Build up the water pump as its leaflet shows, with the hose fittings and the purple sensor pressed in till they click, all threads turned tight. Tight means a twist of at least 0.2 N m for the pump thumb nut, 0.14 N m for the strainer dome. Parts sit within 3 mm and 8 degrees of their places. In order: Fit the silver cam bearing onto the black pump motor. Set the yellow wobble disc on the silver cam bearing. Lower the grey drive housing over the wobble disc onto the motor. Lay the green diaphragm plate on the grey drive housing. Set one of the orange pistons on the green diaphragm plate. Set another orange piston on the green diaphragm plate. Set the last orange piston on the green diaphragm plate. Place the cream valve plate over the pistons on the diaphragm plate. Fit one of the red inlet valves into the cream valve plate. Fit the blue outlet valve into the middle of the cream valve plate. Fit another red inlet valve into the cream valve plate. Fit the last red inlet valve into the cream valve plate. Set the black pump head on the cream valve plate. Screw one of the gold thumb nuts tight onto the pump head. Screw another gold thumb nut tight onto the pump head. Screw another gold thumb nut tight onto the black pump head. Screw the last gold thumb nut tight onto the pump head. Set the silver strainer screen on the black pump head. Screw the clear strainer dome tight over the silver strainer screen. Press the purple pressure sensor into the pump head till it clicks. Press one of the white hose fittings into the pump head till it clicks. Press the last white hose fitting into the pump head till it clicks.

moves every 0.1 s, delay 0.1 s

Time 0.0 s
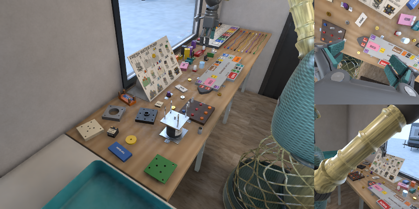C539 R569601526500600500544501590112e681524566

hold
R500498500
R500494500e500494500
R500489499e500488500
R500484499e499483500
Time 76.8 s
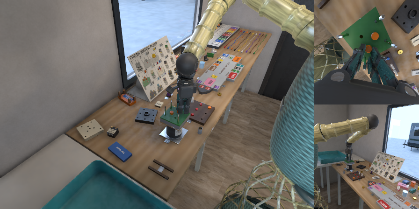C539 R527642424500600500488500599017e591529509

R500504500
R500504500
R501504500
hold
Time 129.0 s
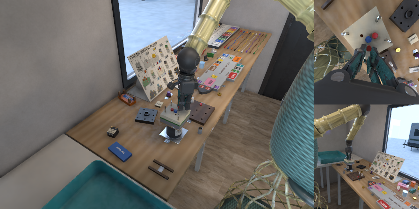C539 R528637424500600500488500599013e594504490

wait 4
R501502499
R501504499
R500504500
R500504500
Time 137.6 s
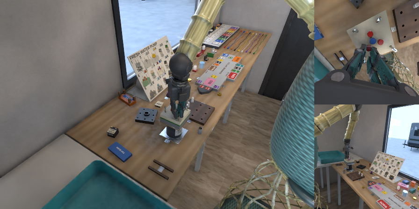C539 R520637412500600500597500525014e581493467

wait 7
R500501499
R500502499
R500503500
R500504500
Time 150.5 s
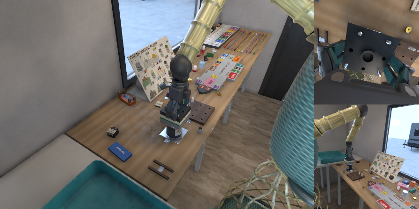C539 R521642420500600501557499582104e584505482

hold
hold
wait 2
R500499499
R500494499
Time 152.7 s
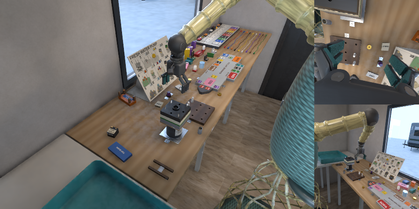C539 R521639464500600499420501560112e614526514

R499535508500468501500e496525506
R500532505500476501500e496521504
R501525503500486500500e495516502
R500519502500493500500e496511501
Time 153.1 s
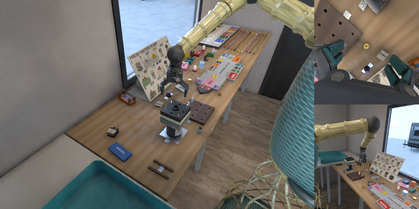C539 R521654469500600500401500514112e613537517

R500512501e497506500
R500507500e498504500
hold
R500500499
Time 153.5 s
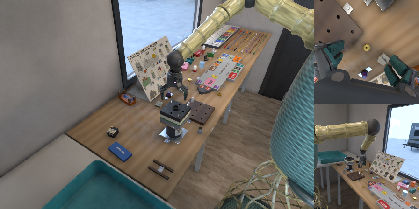C539 R521660470500600499400500508112e612541517

hold
hold
hold
R500505500500500500460
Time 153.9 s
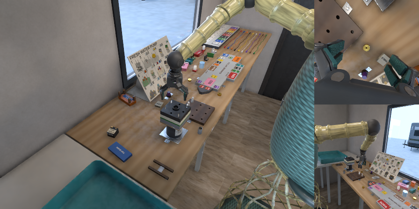C539 R521660470500600500400500508112e611541517

R500512500500500500460
R500516499500500500460
R500517499501500500460e495512500
R501518499501500500471e495513500
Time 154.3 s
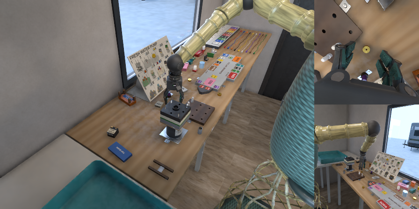C539 R521666469500600500400500508056e609544517

R501518500
R500516500
R500513499
R500508499
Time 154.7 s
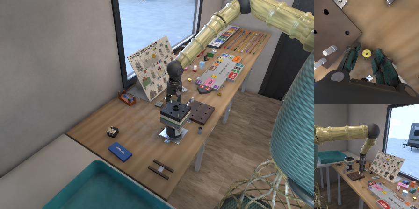C539 R521673470501600500400500508042e608548516

R500504500
hold
hold
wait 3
R500500500500500500469
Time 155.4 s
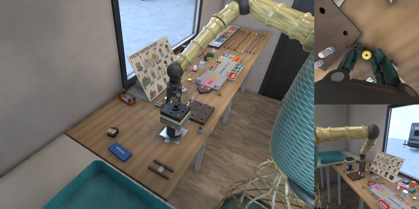C539 R521675470500600500400500508042e607549516

hold
hold
hold
R500495499
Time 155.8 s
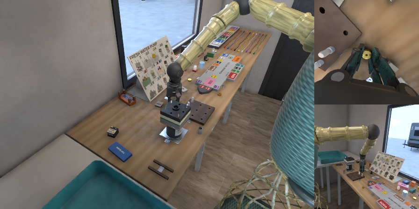C539 R521675470500600500400500508022e607549516

R500487499
R500473499500496500500e509486502
R500457498500489500500e513479502
R500448495499478500500e515473501
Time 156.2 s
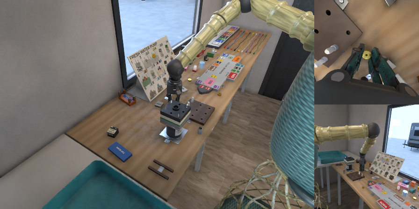C539 R521666469500600500400500503022e610542517

R500445492500464500500e514474500
R500446487500456500500e512477499
R500449481500454499500e507479497
R500455474500454499500e501483495
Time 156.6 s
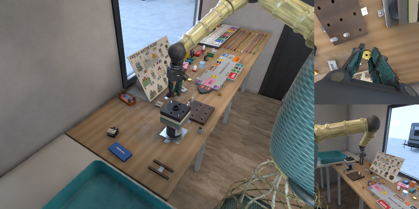C539 R521645466499600500410499457022e615534517

R501462465500453499500e496486494
R501470458499453500500e489489491
R501478453499453500500e484492490
R502486449500454500500e478498489
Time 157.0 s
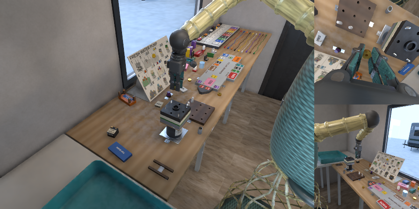C539 R522626448499600500469500405022e612526513

R501492448500454500500e474501487
R501496450499457499500e473504487
R502498454499462499500e474505487
R502500458499470500500
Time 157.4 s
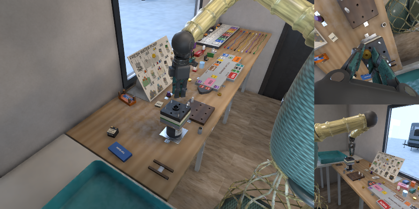C539 R523623426500600500535500406022e600527507

R501503463499479500500
R501507470500488500500
R501510480500494500500
R501509489e492509498
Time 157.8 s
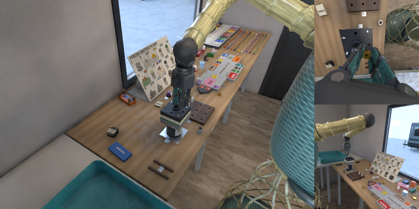C539 R523625411500600501560500420022e591527500

R501506496e497507501
R500503500
hold
R500500499
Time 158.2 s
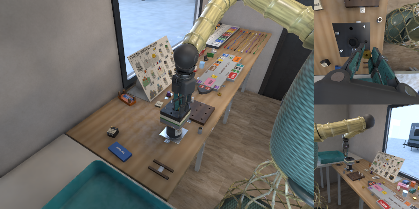C539 R523628410500600500561500421022e590529500

hold
hold
R500500500
hold
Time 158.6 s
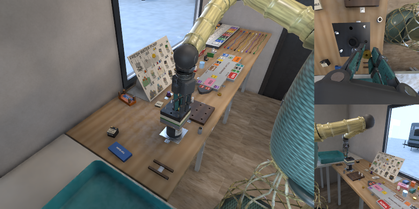C539 R523628410500600500561500421022e590529500

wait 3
R499500499
R497500497
R496500496
R496500496
R496501497
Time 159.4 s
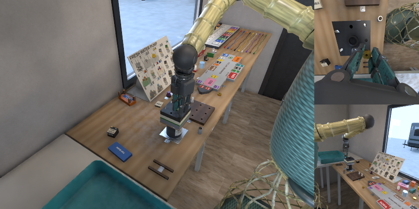C539 R522628409500600500561500421022e588529499

R496501497
R497502498
R499504499
R500505500
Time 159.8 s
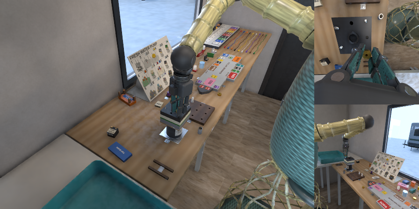C539 R521629408500600500561500420022e587529498

R500505500
R500505500
R500505499
R500504499e499505501
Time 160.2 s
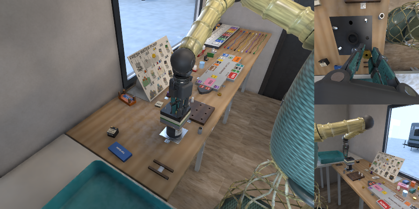C539 R521631408500600500561500420022e586530498

R500504500
hold
hold
R500500500500521500500e500497499
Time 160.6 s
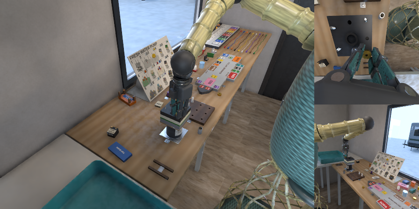C539 R521633408500600500561500420022e586532498

R500500500500542500500
R500500500500549500500e499490495
R499500500500550500500e499492495
R499500500500551500500e499490495
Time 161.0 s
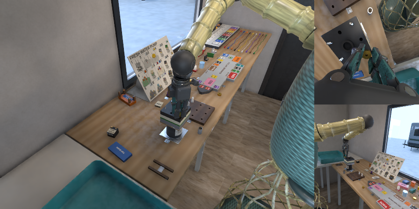C539 R521633408500600500514500401022e586529497

R499500500501551500500e499489495
R499500500501550500500
R500500500500550500500e499487493
R500500500501550500500e499488494
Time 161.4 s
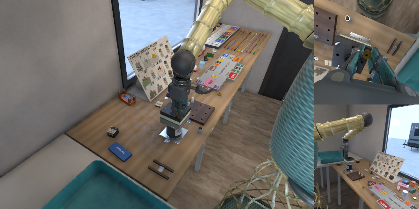C539 R521633407500600500441500419022e585524495

R500500500501550500500
R500500501500550500500e498486490
R500500501501550499500e498487491
R500501501501551499500
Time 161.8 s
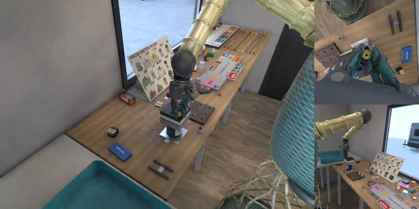C539 R521633407500600500400500492022e585517491

R500501501500552499500e498483488
R500501501501553499500e498484489
R500501501501553499500
R500501501500553499500e498481485
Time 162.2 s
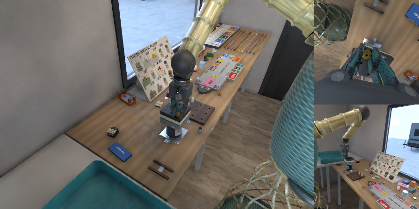C539 R521633407500600500425500566022e584509485

R500501501500553499500e498482485
R501501501501552499500e498481484
R501501501501553499500
R501501501500553499500e497478477
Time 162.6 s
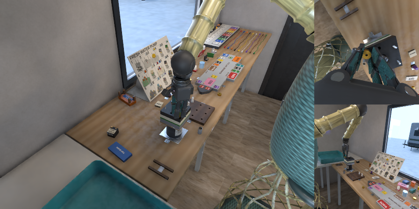C539 R521633407499600500485500599022e583503479

R501501501501553499500e497478476
R501501501501553499500
R501501501501552499500e496476469
R501501501501552500500e496477468
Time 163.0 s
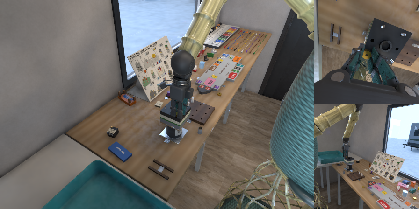C539 R520633407500600499562501578022e582493468

R501501501501553499500
R501501501501553499500e496477459
R501501501502553499500e496479458
R501501501502543499500
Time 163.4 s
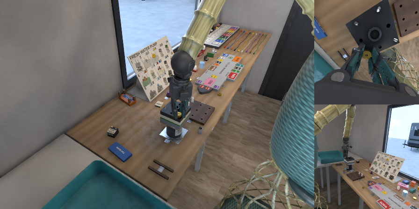C539 R521633407499600499600501500022e581481450

R501501501501521499500
R500501501501505499500
hold
hold
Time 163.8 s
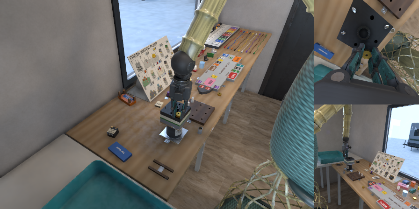C539 R521633407499600500596500471022e581478444

R500500500500500500500
hold
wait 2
R500500500500499500510
R500501501500500500509
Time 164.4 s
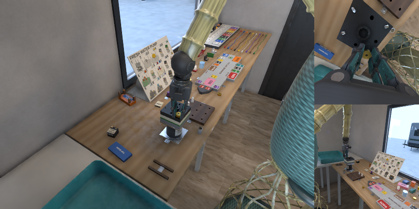C539 R521633407499600500596500470022e581478444

hold
hold
R501500500500493499500
R501500500500473500500e502510522
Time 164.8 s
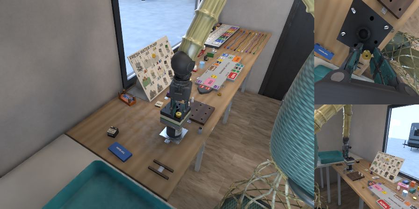C539 R521633408499600500595500470031e580478444

R500500500500455500500
R500500500500448500500e503522539
R499500499500448500500
R500500499500448500500e503525536
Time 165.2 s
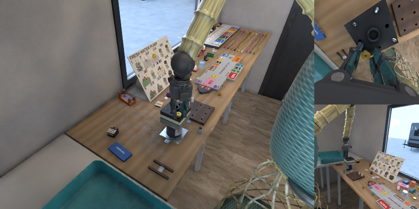C539 R521633408500600500593500537031e582487461

R500500499500448500500
R500500500499448500500e503525531
R500500500499448500500e503525529
R500500500500447500500e502524525
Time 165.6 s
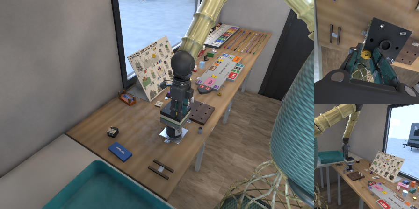C539 R521633408500600500547500588031e583495472

R500500499500447500500
R500500499500448500500e502521519
R500500499500448500500
R500501500500448500500e502520516
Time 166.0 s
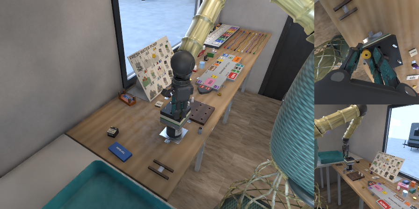C539 R521633408500600500468500595031e584505482

R500500500500448500500
R500500499499447500500e502519514
R500500499499448500500e502519514
R500500500500449500500e501517511
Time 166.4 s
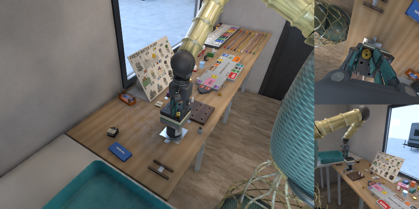C539 R521633407500600500406500534031e585516490

R500500500500450500500e501515509
R500500499500450501500e501514508
R500500499500450501500e501514508
R500500499500450500500
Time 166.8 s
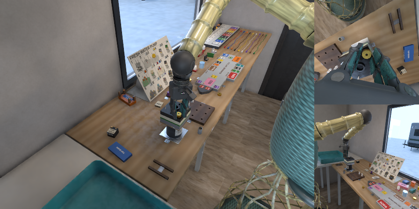C539 R521633408500600500409500458031e585522493

R500500500500450500500e501513507
R500500500500450500500
R500500500500450500500e501512506
R500500500500450500500e501513506
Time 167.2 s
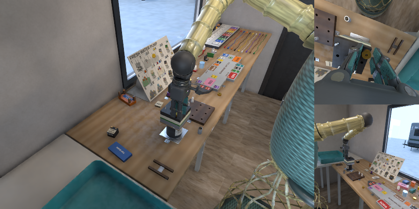C539 R521633408500600500464500407031e585527496

R500500500500451500500e501512505
R500500500500466500500
R500500499500486500500
R500500499
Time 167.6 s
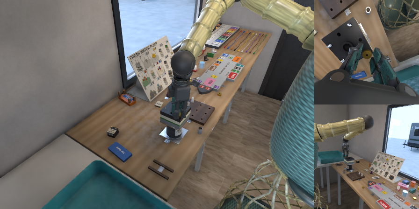C539 R521633408500600500520500402031e586530497

hold
R500500500500500500481
hold
hold
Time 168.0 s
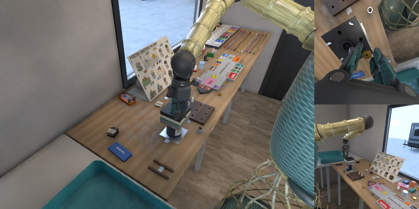C539 R521633408500600500523500403028e586530497

hold
R500500500500501500500
R500500500500516500500e500499500
R500500500500536500500
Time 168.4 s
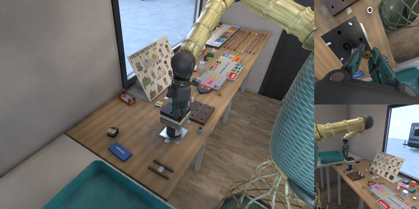C539 R521633408500600500519500402022e586530497

R500500500500547500500e500490496
R500500500500550500500
R500500500500550500500e499490495
R500500500500549500500
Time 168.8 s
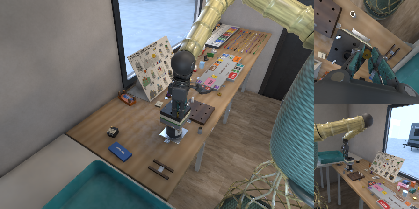C539 R521633407500600500459500409022e585526495

R500500500500550500500e499489494
R500500500500550500500
R500500500500550500500e499487493
R500500500500550500500
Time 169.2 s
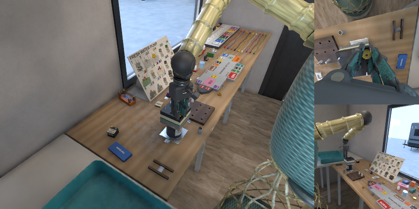C539 R521633407500600500407500462022e585521493

R500500500500550500500e499486491
R500500501500551500500
R500500501500552500500e499484489
R500500501500553500500e499484489
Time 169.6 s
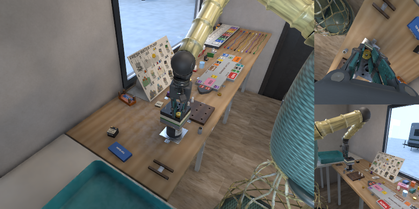C539 R521633407500600500407500538022e584514488

R500500501500553500500e498483487
R500500501500553499500
R500500501500552499500e498480482
R500500501501552499500e498481482
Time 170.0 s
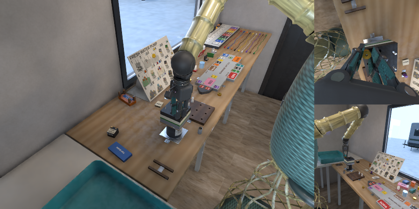C539 R521633407499600500464500593022e584506483

R500500501501553499500
R501500501500553499500e497477477
R501500501500553500500e498478476
R501500501501553499500e497477473
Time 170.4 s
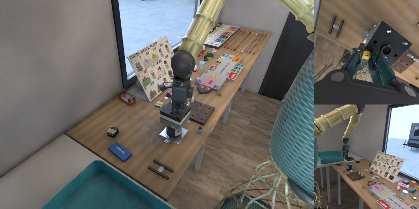C539 R521633407500600500542501591022e583497473

R501500501501552499500
R501500501501552499500e497476466
R501500501501553499500
R501500501501553499500e496477460
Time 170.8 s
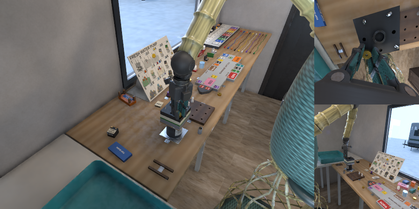C539 R521633407500600499597501523022e581484456

R501500501501546499500
R501500501501526499500e498490478
hold
hold
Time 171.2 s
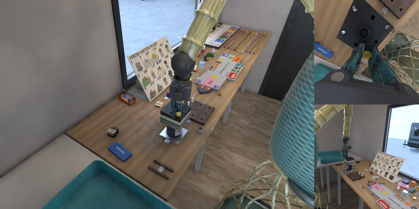C539 R521633407499600499596500471022e581479447

hold
R500500500500500500500
hold
hold
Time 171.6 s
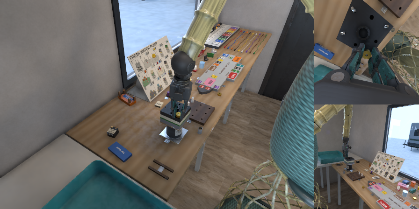C539 R521633407499600499595500469022e581479447

hold
R500500500500499500510
R500500501501499500509
hold
R500499500501500499500
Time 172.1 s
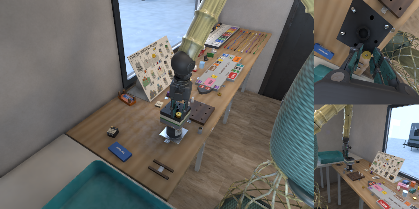C539 R521633408499600500595501470032e581479446

R500499500500496499500
R500500500500478500500e502509520
R501500500500458500500
R501501500499449500500e503522538
